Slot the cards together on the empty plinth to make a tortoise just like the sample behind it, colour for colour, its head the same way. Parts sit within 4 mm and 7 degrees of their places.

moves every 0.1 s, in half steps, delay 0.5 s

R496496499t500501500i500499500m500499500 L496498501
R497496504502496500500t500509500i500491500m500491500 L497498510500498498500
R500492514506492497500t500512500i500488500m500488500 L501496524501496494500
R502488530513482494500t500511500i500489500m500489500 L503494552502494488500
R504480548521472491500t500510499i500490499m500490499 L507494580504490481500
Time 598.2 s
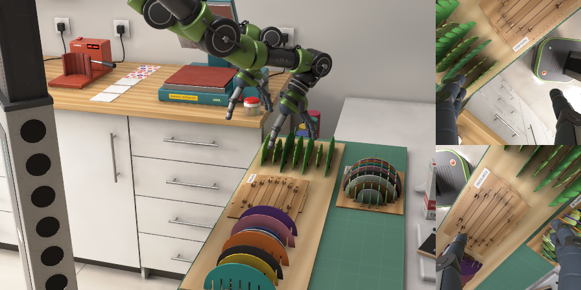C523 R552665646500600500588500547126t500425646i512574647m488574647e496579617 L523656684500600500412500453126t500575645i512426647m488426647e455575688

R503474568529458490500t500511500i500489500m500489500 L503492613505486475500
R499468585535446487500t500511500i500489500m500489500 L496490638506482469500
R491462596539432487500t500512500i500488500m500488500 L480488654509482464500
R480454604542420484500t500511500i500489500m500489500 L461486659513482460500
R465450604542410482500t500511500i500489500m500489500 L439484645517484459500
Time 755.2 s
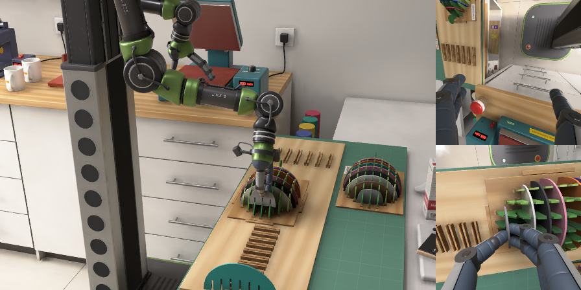C523 R528688606502599510529490595000t500493644i512507646m488507647e450604625 L475644730529595491409531528126t500575645i512426647m488426647e394565752

R499500502
hold
Rt500512494i500488494m500488494
Rt500504498i500496498m500496498
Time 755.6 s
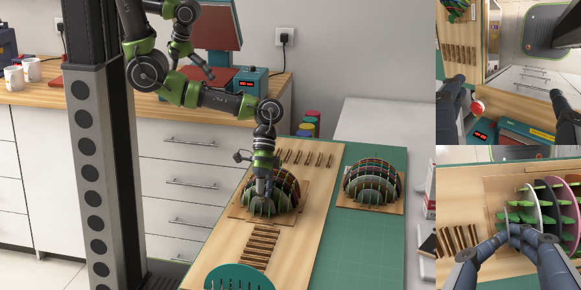C523 R528691606502599510529490595000t500493644i512507646m488507647e451604625 L475644730529595491409531528126t500575645i512426647m488426647e394565752

R500498500t500499500i500501500m500501500
R500496500t500498500i500502500m500502500
R500492500t500497500i500503500m500503500
R500484500t500496500i500504500m500504500
R500474497t500495500i500505500m500505500
R496452485
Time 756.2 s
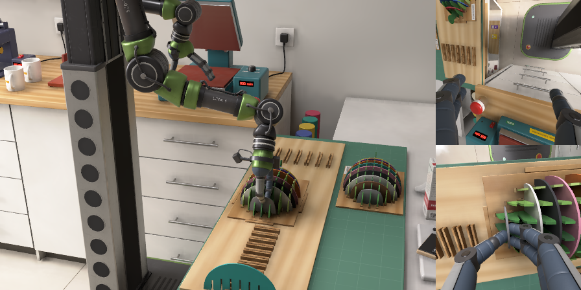C523 R528691606503599510529490595000t500491645i512508646m488508647e451604625 L475644730529595491409531528126t500575645i512426647m488426647e394565752

R491436468
R484442432497500500500
R476460399t500499501
R471482373496500502500
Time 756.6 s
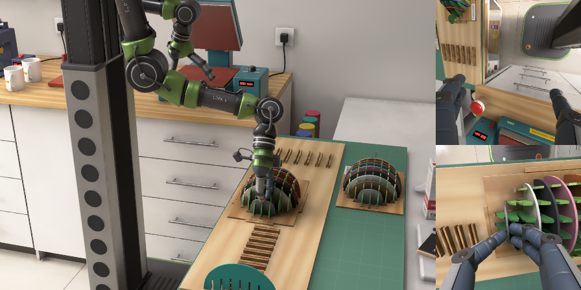C523 R528689606503599510529490595008t500487645i512512647m488512647e451604625 L475644730529595491409531528126t500575645i512426647m488426647e394565752

R468492363496500502500
R468498357494500501500
R468500357493500502500
R468500357
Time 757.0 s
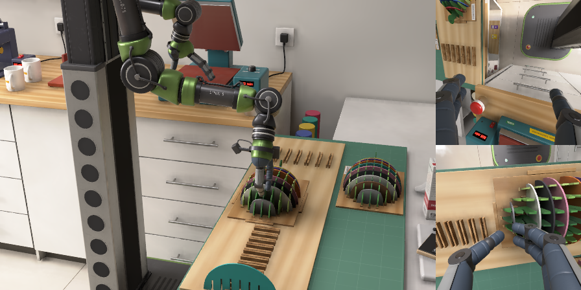C523 R526680597503600509529490595012t500485645i512514647m488514647e447604624 L475644730529595491409531528126t500575645i512426647m488426647e394565752

R468500357493500502500
R466500359492500501500
R468500357
R468500357493500500500
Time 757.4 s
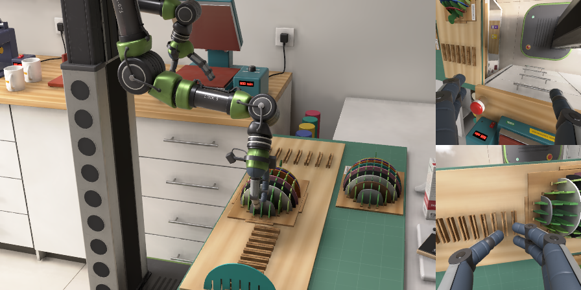C523 R521680576502600508529492595013t500484646i512514647m488514647e448604621 L475644730529595491409531528126t500575645i512426647m488426647e394565752

R468498357494500501500
R466498359493500502500
R468498363493500502500
R473498384
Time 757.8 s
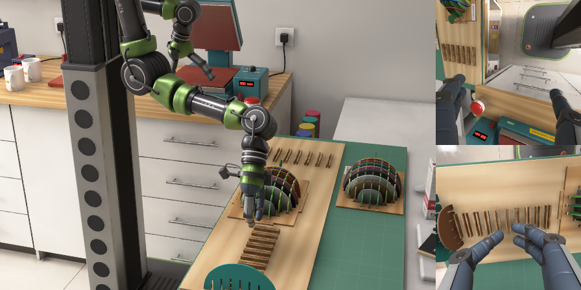C523 R516680554501600505529495595013t500484646i512514647m488514647e452603615 L475644730529595491409531528126t500575645i512426647m488426647e394565752

R479498409494500501500
R485498444
hold
hold
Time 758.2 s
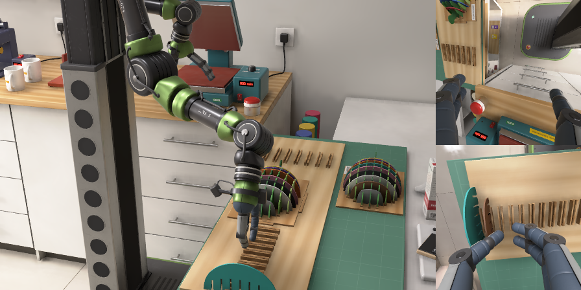C523 R511680531500600502529498596013t500484646i512514647m488514647e457600605 L475644730529595491409531528126t500575645i512426647m488426647e394565752

hold
hold
hold
hold
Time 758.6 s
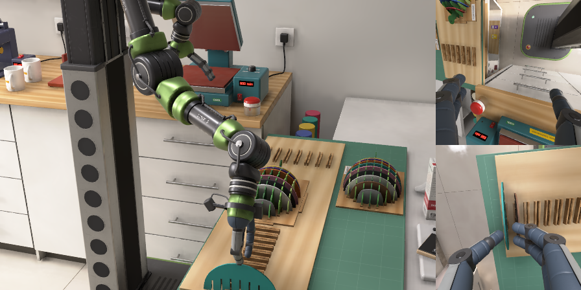C523 R509680519500600501529499596013t500484646i512514647m488514647e460597598 L475644730529595491409531528126t500575645i512426647m488426647e394565752

hold
hold
R500498503
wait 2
R499510504
R498522506500502500500
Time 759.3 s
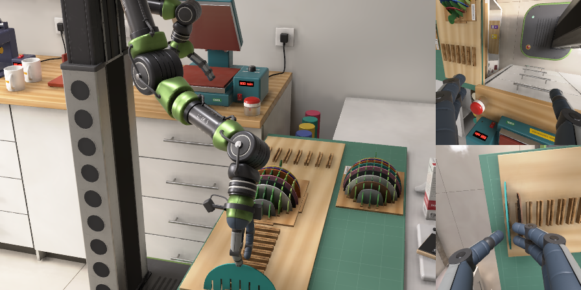C523 R509680519500600500529500596013t500484646i512514647m488514647e460597598 L475644730529595491409531528126t500575645i512426647m488426647e394565752

R498530506
R499530504
R499520502
hold
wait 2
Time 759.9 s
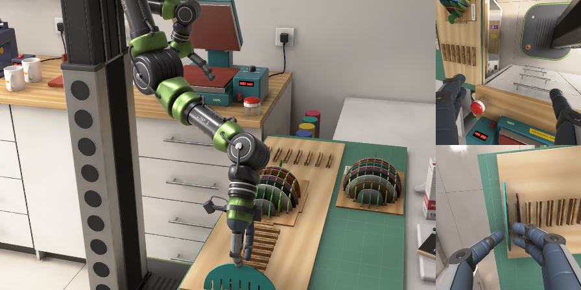C523 R508683520500600500530500595013t500484646i512514647m488514647e461597597 L475644730529595491409531528126t500575645i512426647m488426647e394565752

hold
Rt500506500i500495500m500495500
R500498500
Rt500506500i500495500m500495500
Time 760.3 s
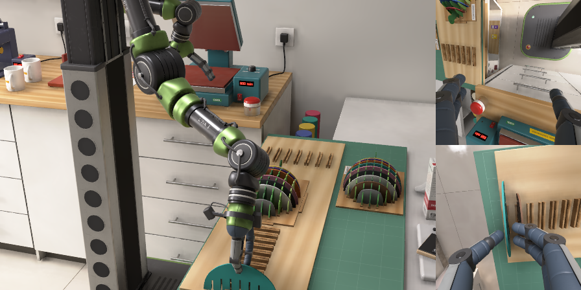C523 R508685520500600500530500595013t500484646i512514647m488514647e462596596 L475644730529595491409531528126t500575645i512426647m488426647e394565752

Rt500506500i500495500m500494500
Rt500505500i500495500m500494500
R499496502t500501500i500495500m500499500
R499486502t500508496i500495498m500494497
R499470502t500515492i500490495m500489494
R499440502t500521488i500486492m500485492
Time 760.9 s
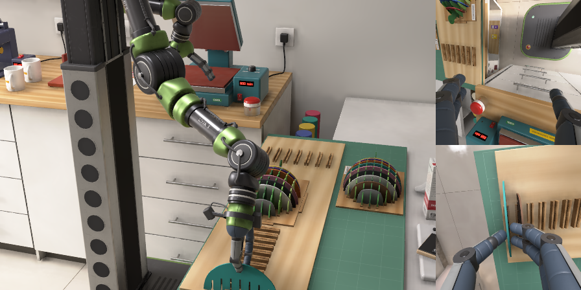C523 R509685519500600500530500595003t500490646i512510647m488510647e462596596 L475644730529595491409531528126t500575645i512426647m488426647e394565752

R499412504
R503388520t500519490i500485493m500485493
R509380542
R518400576503500500500t500518491i500485493
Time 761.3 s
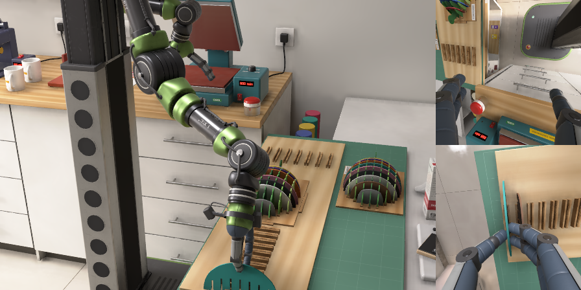C523 R508684519500600500530500595000t500492646i512508647m488508647e461596597 L475644730529595491409531528126t500575645i512426647m488426647e394565752

R526430608
R531464631506500499500
R534484644
R534496647
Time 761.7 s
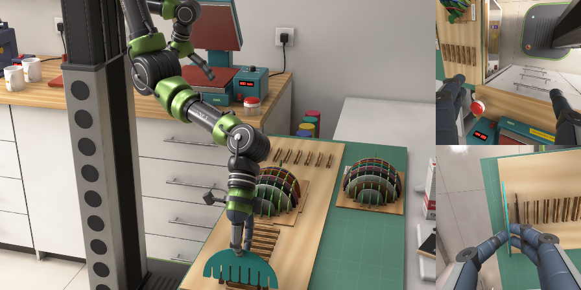C523 R509671520500600500530500595000t500493645i512508646m488508647e457599602 L475644730529595491409531528126t500575645i512426647m488426647e394565752

R535500649504500501500
R534500647
R534500647506500499500
R534502647
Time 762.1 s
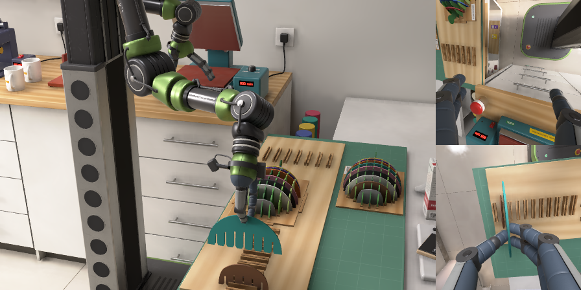C523 R513660536501600501530499595000t500493645i512508647m488507647e453602611 L475644730529595491409531528126t500575645i512426647m488426647e394566752

R536502648
R536502648504500498500
R536500648
R536502648506500499500
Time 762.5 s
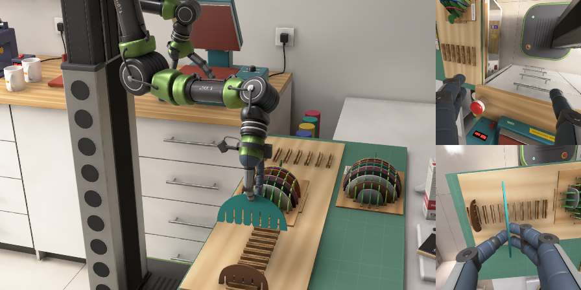C523 R518660559500600502530498595000t500493645i512508647m488507647e449604619 L475644730529595491409531528126t500575645i512426647m488426647e394566752

R536500648506500499500
R536502648506500499500
R536502648506500499500
R534502647506500499500
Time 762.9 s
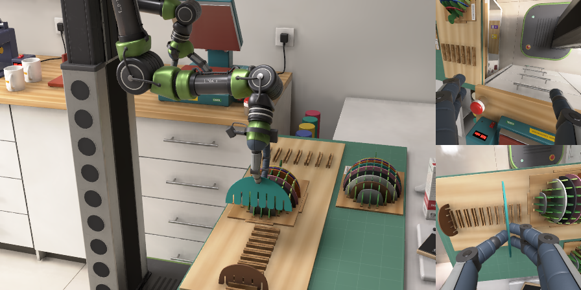C523 R524660582501600503530496595000t500493645i512508647m488507647e446604623 L475644730529595491409531528126t500575645i512426647m488426647e394565752

R534500641
R530500623504500498500
R522500597
R516500562
